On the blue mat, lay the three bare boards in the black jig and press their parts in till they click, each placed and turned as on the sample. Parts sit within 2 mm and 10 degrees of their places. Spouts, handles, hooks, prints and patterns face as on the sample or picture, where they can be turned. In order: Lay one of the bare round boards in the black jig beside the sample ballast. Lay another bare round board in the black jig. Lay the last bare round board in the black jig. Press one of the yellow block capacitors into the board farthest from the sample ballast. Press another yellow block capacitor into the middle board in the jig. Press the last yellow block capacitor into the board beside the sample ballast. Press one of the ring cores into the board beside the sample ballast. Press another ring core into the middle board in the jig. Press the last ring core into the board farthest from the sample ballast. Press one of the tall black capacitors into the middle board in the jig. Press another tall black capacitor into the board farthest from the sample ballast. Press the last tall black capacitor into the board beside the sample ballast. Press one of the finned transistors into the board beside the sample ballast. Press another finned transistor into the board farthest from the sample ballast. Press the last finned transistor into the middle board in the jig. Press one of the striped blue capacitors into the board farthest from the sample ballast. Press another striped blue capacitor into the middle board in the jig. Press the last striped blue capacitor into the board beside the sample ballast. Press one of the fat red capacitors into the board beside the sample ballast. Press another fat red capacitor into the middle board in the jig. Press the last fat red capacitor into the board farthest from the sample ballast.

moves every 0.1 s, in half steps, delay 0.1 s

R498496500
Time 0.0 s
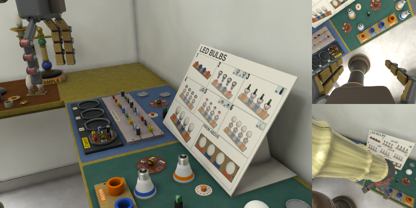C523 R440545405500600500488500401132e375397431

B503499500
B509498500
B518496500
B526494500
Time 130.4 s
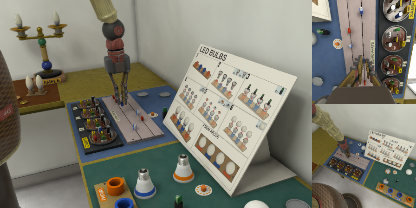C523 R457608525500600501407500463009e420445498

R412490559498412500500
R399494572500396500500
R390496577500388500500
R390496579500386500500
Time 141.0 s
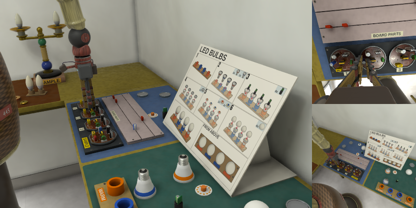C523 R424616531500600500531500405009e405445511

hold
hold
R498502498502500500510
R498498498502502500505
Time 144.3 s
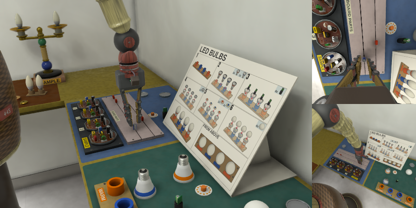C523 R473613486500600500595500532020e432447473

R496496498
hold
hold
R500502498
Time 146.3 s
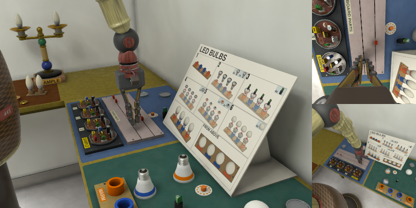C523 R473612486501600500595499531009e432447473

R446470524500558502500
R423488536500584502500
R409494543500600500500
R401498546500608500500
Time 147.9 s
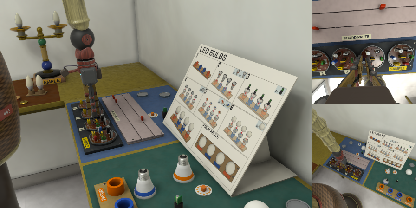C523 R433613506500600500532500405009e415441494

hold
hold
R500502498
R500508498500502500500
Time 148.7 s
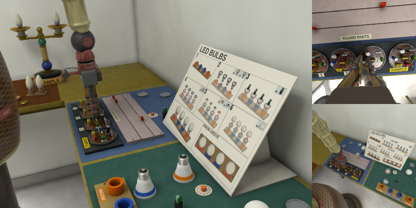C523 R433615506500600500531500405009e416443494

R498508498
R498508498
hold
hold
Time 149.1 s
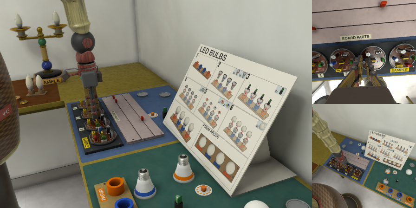C523 R433616506500600500531500405009e416444494

R498502498500500500510
R498498498500500500505
R498496498
hold
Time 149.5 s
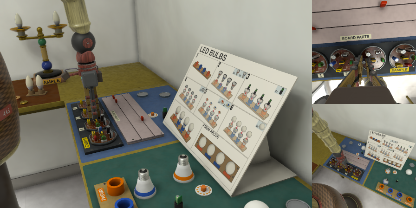C523 R433616506500600500531500405010e416444494

hold
hold
hold
hold
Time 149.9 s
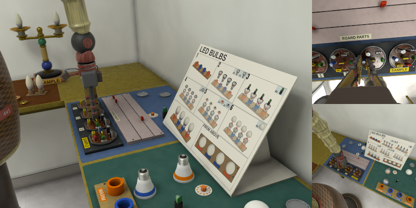C523 R433616506500600500531500405014e416443494

hold
R498486500
R498474498
R500464498
R502466498500496500503
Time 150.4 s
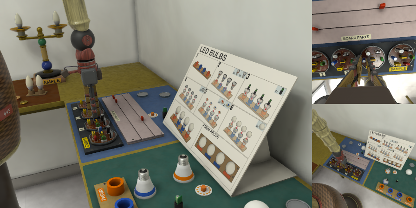C523 R433613506500600500531500405015e415441494

R520476498500480500500
R540490497500458500500
R570498497500430500500
R592498495500408500500
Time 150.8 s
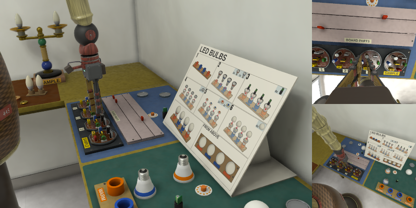C523 R439609506500600500549500413017e416438492

R608494496500392500500
R608496494500386500500
R608496494500384498500
R606496494500390498500
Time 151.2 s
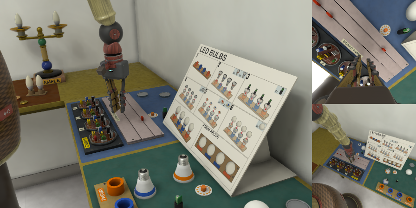C523 R460609505499600500595501469018e424442487

R590494495500406498500
R568498497500426498500
R538508497500456496500
R516518499500480496500
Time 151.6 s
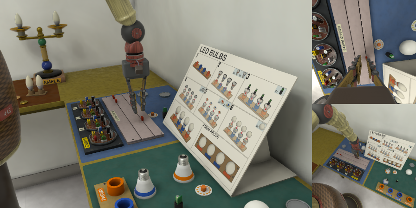C523 R478610504499600500596501529018e430448484

R500522498500494498500
R498518500
R498510498
hold
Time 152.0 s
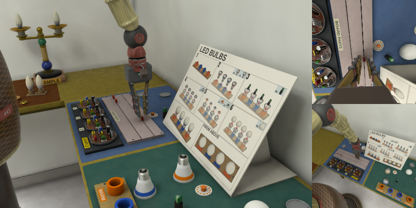C523 R479614504500600500594500534018e432452484

hold
hold
hold
R498504498
R498510498
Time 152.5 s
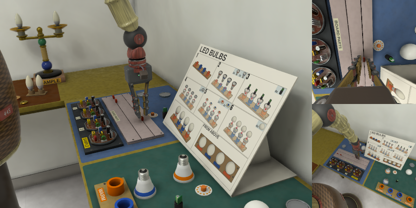C523 R479615504500600500594500534018e432452484

R498514498
R498512498500500500482
R498510498
R498504498
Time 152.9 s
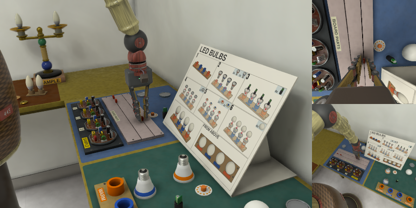C523 R479618504500600500594500534018e433455484

hold
hold
hold
hold
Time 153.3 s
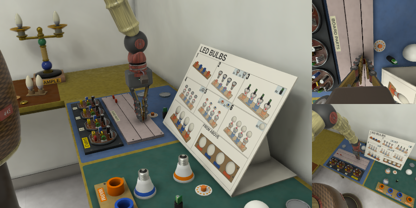C523 R479619504500600500594500534008e434456485

hold
hold
R498486498
R496472498
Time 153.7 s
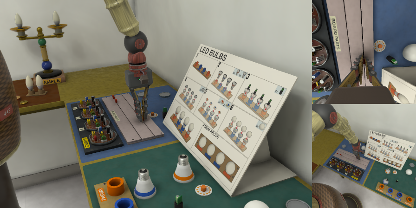C523 R479619504500600500594500534007e434456485

R490450497
R479438494
R449450486
R414472477
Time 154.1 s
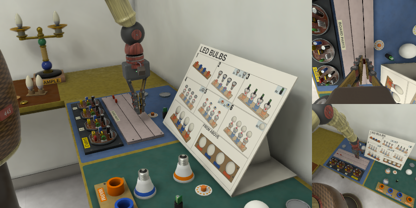C523 R476609504501600500594499534007e431448484

R379492469500498502500
R365496466
R359498463e456476499
R365498464500498500500
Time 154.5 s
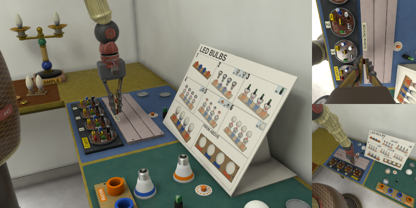C523 R453608498500600500594500534007e423439483

R387498471
R418500478
R457514487
R484526495
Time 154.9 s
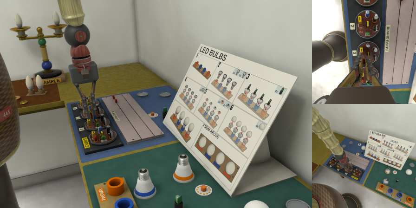C523 R432608492501600500594499535007e415436483

R496528498
R498522498
hold
R498500498
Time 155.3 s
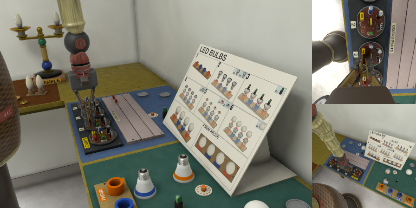C523 R431614492500600500594500535007e417440485

hold
hold
hold
R500502498
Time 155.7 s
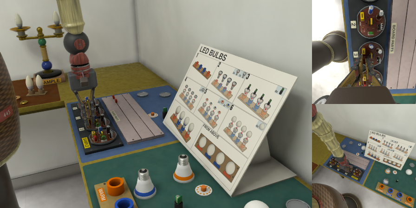C523 R431614492500600500594500535007e417441485

R498506496
R498508496
R498508498
R498508498
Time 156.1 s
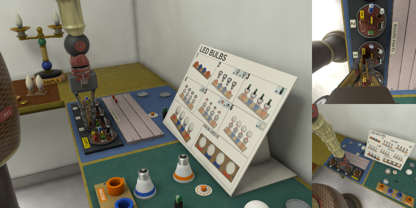C523 R431615492500600500594500535007e418442485

R496508498
R496508498
R498508498
hold
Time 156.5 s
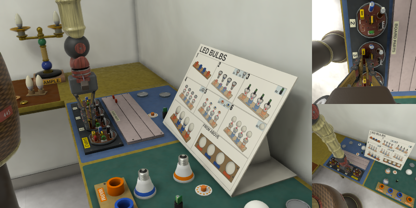C523 R431617492500600500594500535007e418444485

hold
R498502498500500500510
R498498498500500500505
R498496498
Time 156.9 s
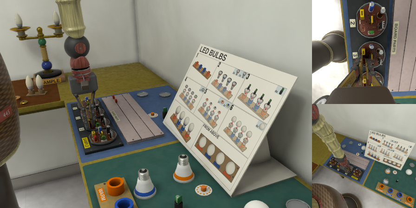C523 R431617492500600500594500535007e419444485

hold
hold
hold
hold
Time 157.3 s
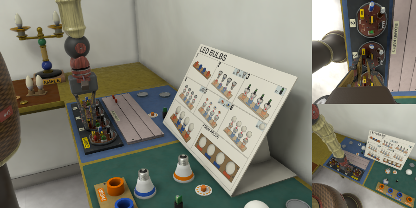C523 R431617492500600500594500535012e418444485

hold
hold
R498486498
R498472500
R500460502
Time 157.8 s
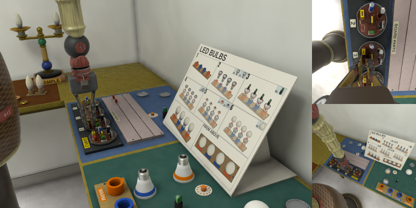C523 R431615492500600500594500535012e418443485

R500460506500500500505
R506472530
R515486561
R524496598500502502500
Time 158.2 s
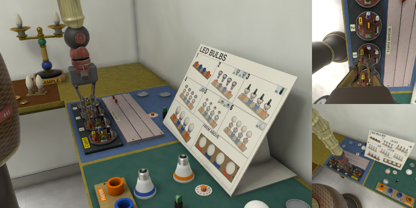C523 R432609496501600500594499535015e415437485

R534498626
R537496640
R535496642
R535494642
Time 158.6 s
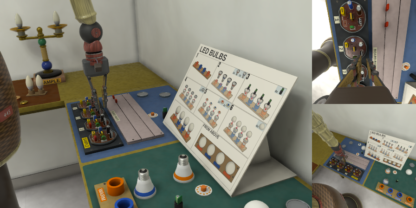C523 R439609521500600499594501534017e412440498

R535494638
R532494622
R524498596
R515508559
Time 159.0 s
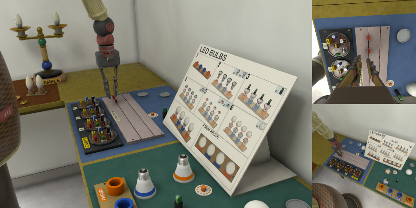C523 R446609548500600499594501534017e410447511

R506518526
R500522504
R498518498502502498500
R498510498
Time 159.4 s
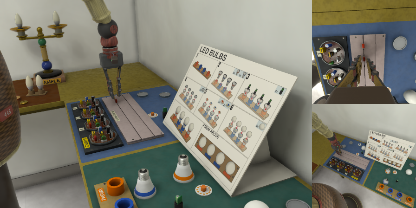C523 R448613554500600500594501534017e411452515

hold
R500496500
hold
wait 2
R498504498500498500500
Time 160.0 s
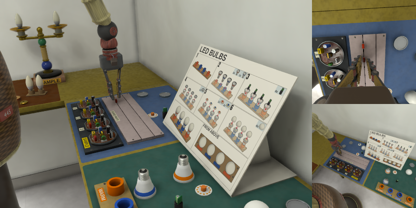C523 R448615554500600500594500534017e411454515

R498510498
R498514496
R500512498500500500483
R498510496
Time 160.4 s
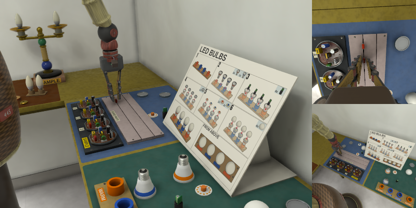C523 R448617554500600500594500534017e411456516

R498504498
hold
hold
hold
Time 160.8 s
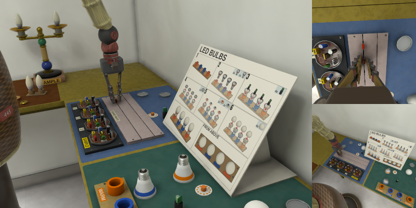C523 R448619554500600500594500534015e412457516

hold
hold
hold
hold
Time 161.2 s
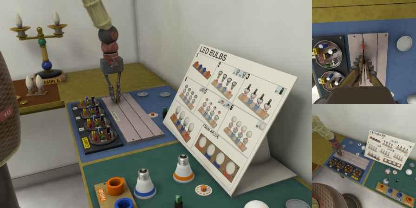C523 R448619554500600500594500534008e412457516

R498486498
R498474498
R496452494
R487440485
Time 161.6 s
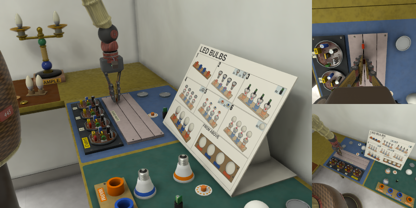C523 R448617554500600500594500534007e411456516

R471450462
R451472434
R433490407
R423494394
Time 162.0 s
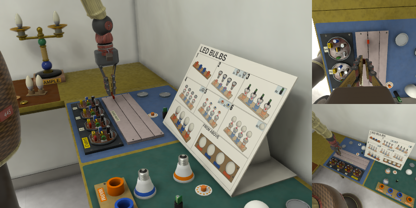C523 R443608547500600500594500534007e408445511

R417498388
R421498394
R437498417
R457502443
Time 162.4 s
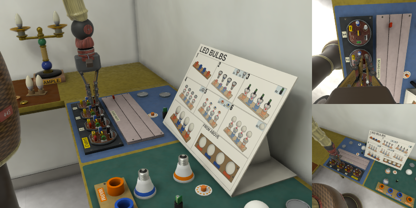C523 R428608525501600501594499534007e405438504

R478514470
R489526487
R496526496
R498520500
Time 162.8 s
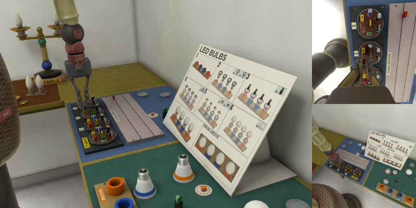C523 R422611518500600500594500534007e405439502

R498508500
R498500498
hold
hold
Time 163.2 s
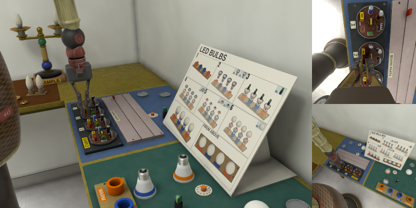C523 R422614518500600500594500534007e406442503

hold
R500502498500498500500
R500508496500496500500
R498510496
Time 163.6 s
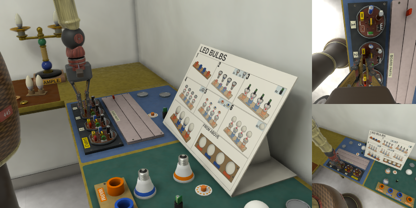C523 R422614518500600500594500535007e406442503

R498508498
R498506498
R498506498
R498508498
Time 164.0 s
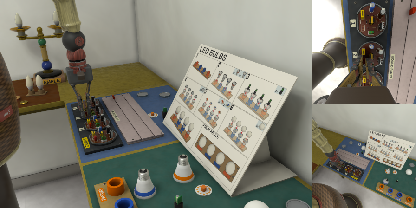C523 R422616517500600500593500536007e407444504

R496508498
hold
hold
R498502498500500500510
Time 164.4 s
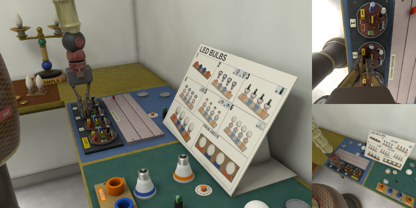C523 R422617517500600500593500536007e407445504

R498498498500500500505
R498496498
hold
hold
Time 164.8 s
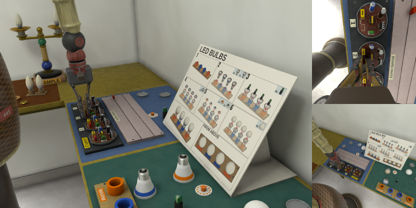C523 R422617517500600500593500536008e407445504

R498496498
hold
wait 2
R498488498
R498476498
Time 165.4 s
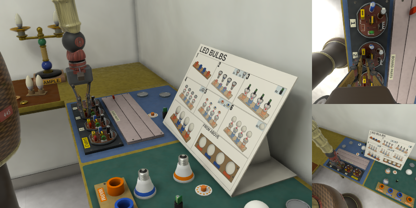C523 R422617517500600500593500536012e407444504

R498462500
R500458502500500500505
R508468519
R517484539
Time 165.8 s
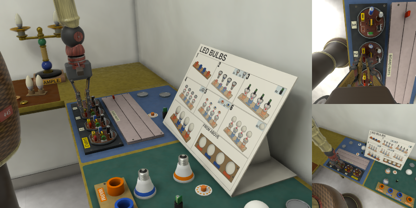C523 R422611518500600500593500536012e405439502

R530496572
R542498599500502500500
R551496618
R552496620
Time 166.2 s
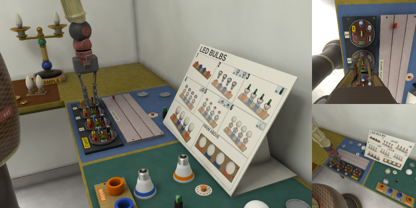C523 R428609531500600499593500536017e404441507

R551494618502502500500
R549494615
R542494595
R530498572
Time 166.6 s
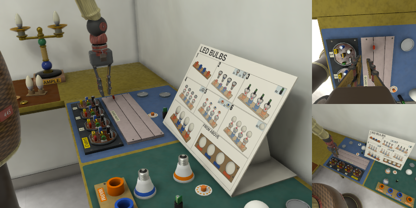C523 R439609555500600499594501534017e405448516

R517508539
R505520516
R500522502
R498518498
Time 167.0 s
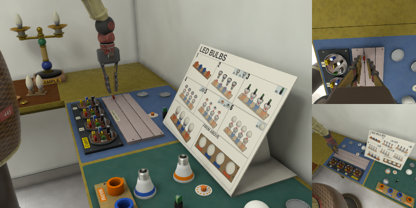C523 R444612566500600499594501534017e406454521

R498508498
hold
hold
hold
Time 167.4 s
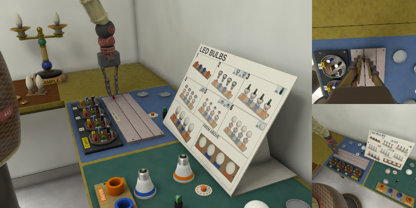C523 R443615566500600500594500534017e407457521

R498502498
R500510498500498500500
R500514496
R500512498500498500483
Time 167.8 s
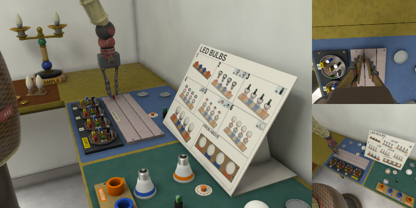C523 R444616566500600500594500535017e407458522

R498508498
R496504498
hold
hold
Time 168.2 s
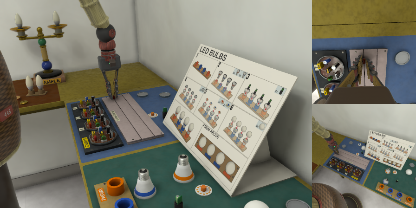C523 R444619566500600500593500535008e407460522

hold
hold
hold
R498488498
